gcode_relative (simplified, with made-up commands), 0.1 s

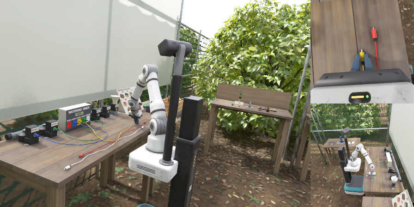R 442 -362 15, 1 -44 -90, -100 -2 0, 12. Base. Camera -535 1355 620, 42 -88 -21, -89 -45 11

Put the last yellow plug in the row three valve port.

G91 G1 X1.5 Y0.3 Z9.5 A0.0 B0.0 C0.7 S0.1
